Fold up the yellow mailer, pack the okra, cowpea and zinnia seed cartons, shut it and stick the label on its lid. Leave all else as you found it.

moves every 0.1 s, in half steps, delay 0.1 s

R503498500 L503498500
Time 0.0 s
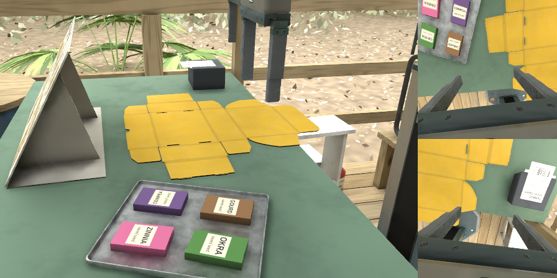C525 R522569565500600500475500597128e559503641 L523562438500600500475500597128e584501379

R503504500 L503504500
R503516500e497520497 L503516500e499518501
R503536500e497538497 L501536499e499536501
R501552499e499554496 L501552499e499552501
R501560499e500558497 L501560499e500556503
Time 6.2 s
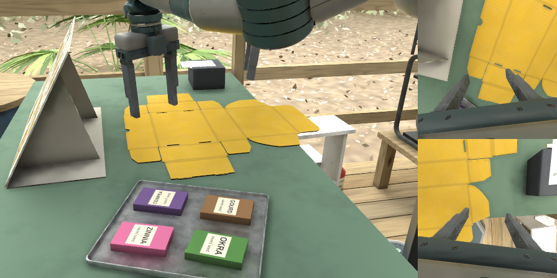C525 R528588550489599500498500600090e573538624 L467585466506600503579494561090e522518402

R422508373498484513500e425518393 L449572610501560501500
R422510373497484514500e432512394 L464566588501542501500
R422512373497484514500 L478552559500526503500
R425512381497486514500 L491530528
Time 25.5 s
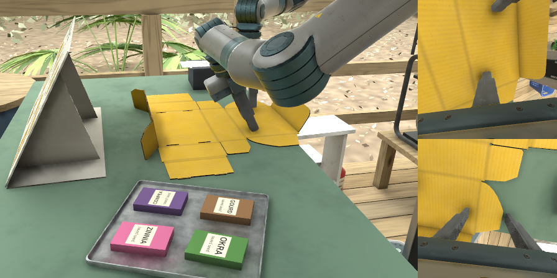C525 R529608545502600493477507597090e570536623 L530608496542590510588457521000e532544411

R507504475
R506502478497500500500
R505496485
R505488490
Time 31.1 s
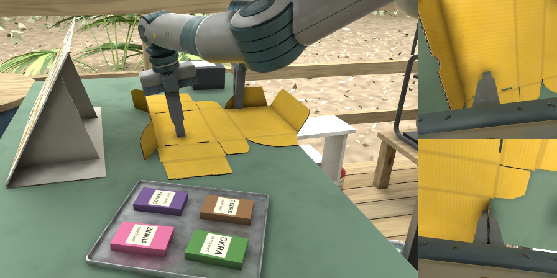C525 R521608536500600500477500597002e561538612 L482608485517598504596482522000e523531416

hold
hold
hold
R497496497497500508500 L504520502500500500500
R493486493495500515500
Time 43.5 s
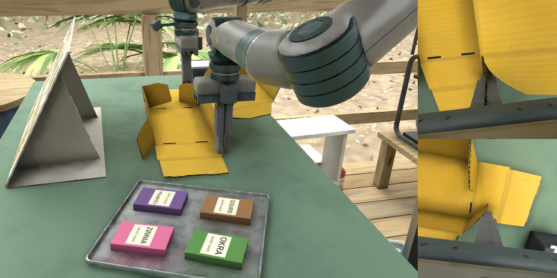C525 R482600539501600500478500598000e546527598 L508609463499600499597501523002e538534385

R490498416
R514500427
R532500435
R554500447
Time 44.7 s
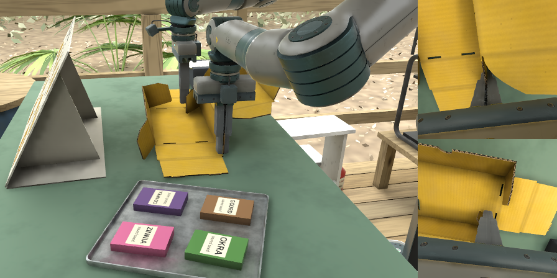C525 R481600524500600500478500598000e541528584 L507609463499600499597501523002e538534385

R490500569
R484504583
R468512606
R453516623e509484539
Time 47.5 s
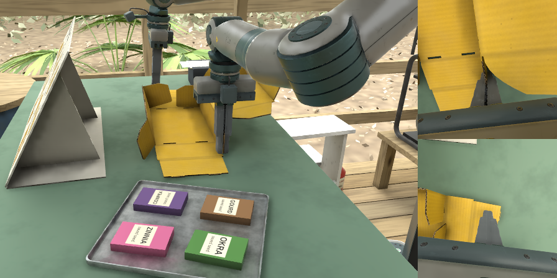C525 R457598553491600498481500598000e540521590 L507609463499600499597501523002e538534385

R432500377495500521500
R452500375497500517500
R476500377498500513500
R509498404498500504500
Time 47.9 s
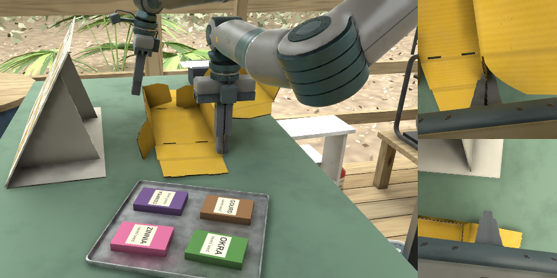C525 R445598532480598496481500598000e535520571 L507609463499600499597501523002e538534385

R536500442502500496500
R552500479502500490500
R551500499502500487500e504502516
R522500509500500494500e500496511
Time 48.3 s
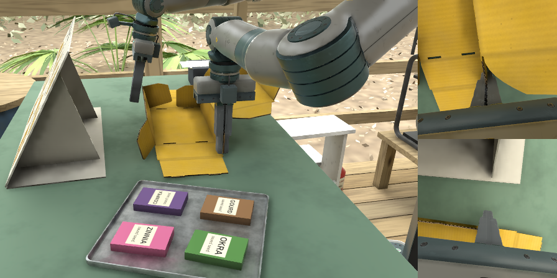C525 R449598518480598496481500598000e534522565 L507609463499600499597501523002e538534385

R491498517499500501500
R471498549498500504500
R473500585
R496500616500500497500
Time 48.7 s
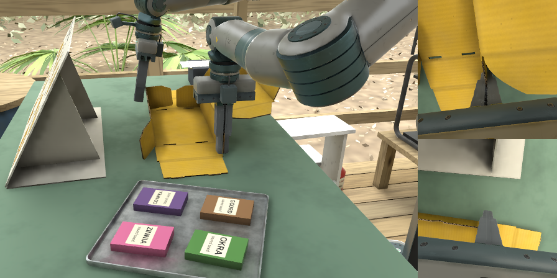C525 R450598521482598496481500598000e534521568 L507609463499600499597501523002e538534385

R524500628502500490500
R549498629503500486500
R562498628503500483500e528498597
R569500627502500482500e532498596
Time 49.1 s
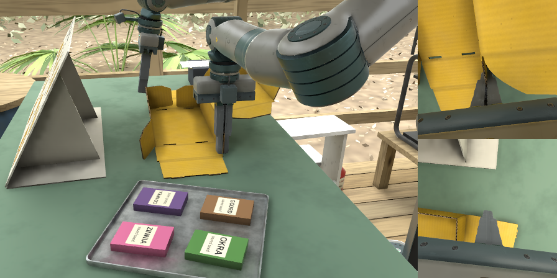C525 R451598542486599497481500598000e537521581 L507609463499600499597501523002e538534385

R568500626504500480500e534494586
R562508614503500483500e527496570
R553520595503500486500e524502552
R535532561502500490500e515512522
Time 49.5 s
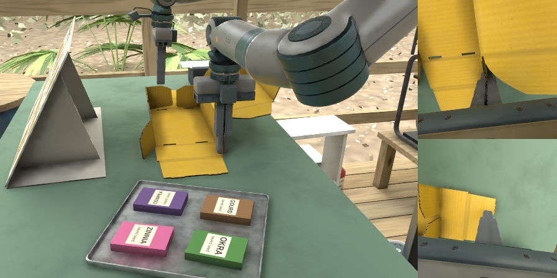C525 R463598563496600499481500598000e543521598 L507609463499600499597501523002e538534385

R519538529
R507530507
hold
hold
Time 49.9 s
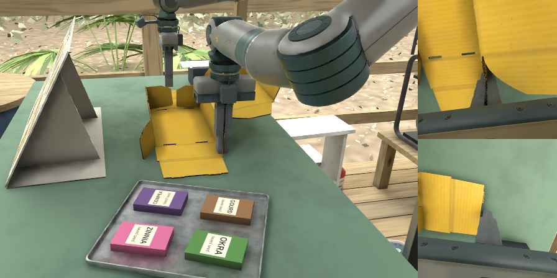C525 R467604571500600500481500598000e546523601 L507609463499600499597501523002e538534385

hold
L510510502500502497500
L510500502504502499500
R500502506501500499500 L510498502510502499500
R503504506 L508496500511500500500
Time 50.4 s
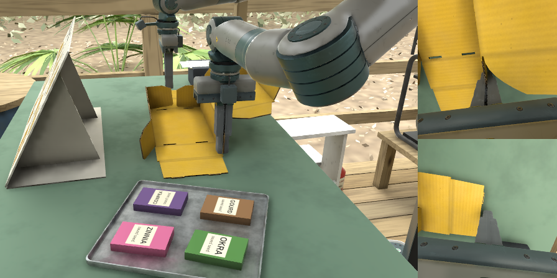C525 R467605571500600500481500598000e546524601 L508609463499600499597501522002e538534385

R507504490
R509498472 L504498499506500500500
R510478469494500500500
R506454478487500498500
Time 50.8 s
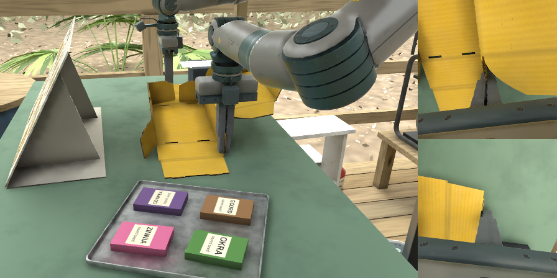C525 R468606570501600500481500598000e546524601 L508608463499600503598500522002e540534382

R507428475482500498500
R510416464479500495500
R513420447476498495500 L501498504500500500500
R516430435478498494500 L501498504499500499500
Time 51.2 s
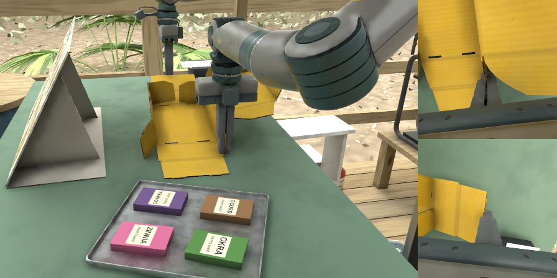C525 R468596565501600492481508598000e546521603 L508608463499600503598500522002e540534381

R520442421480498496500e489488491 L501498504497500500500
R520448413483500497500 L501498504497500500500
R520460416483500497500 L501498504497500500500
R517472430482500495525 L501500504497500500500
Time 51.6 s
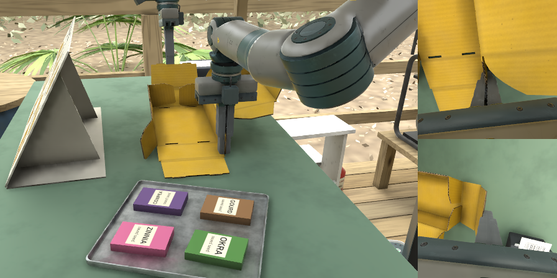C525 R471585553504598481481520596000e545519604 L508608463500600500597500522002e539534383

R513494452479500495500 L501510504497500497500
R511512465473500495540 L501520504497500497500
R513524450469500493540 L501522504
R517528424463500493518
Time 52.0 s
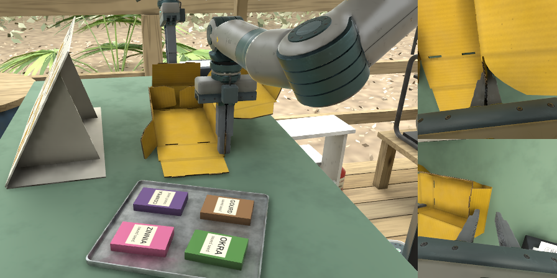C525 R473582543506595469482531593054e545521602 L508609463500600498598500522002e538534385

R519536406462500492500
R519542412462500492500
R514530433473500495500
R510514458489500497479
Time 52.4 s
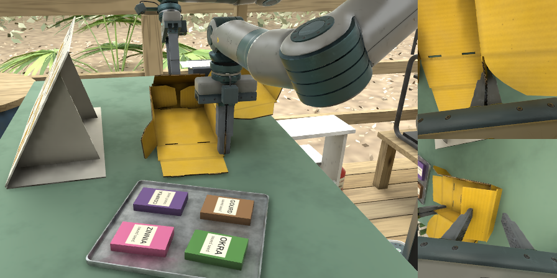C525 R476587529510585449484552584072e547530597 L508609463500600499598500522002e538534385

R505510479507500502500
R502522490523500504500
R502536496532498505500e484482482
R502544496537498507497e481484477
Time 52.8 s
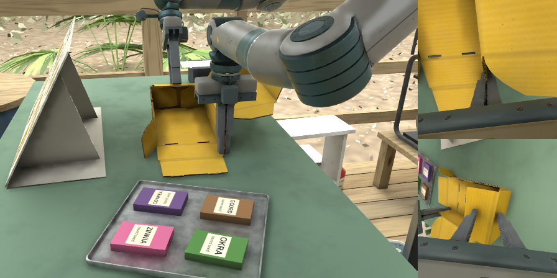C525 R477590524510585449484552584052e547532595 L508609463500600498598500522002e538534385

R504546496539498507500
R506548497542498507494
R504546499545498507500
R504550499545498507490
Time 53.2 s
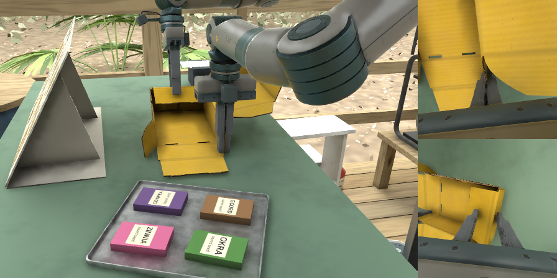C525 R476595525505595470482530594045e543528591 L508608463500600497598500522003e537534386

R501546501542500507490 L503524503
R501542501535498505490
R501526507523498504493
R503512506511498500490
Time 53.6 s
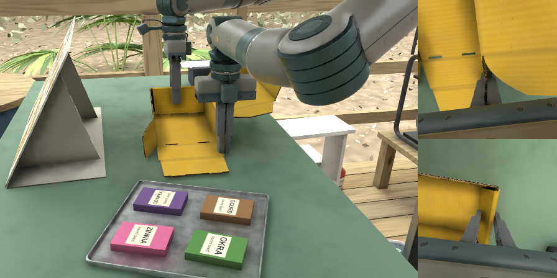C525 R476601526500600496482504598029e540527584 L508608463500600498598500522002e537534386

R501496513
R501484513499500499486
R501478513
R500478511501498499490
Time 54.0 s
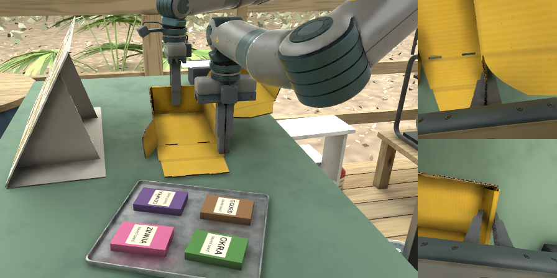C525 R476601527500600500481500598021e539526583 L508609463500600500598500522002e538535384

R500478508503498500490
R500482506500498500491
R501498501489500497492
R501514499476500495493
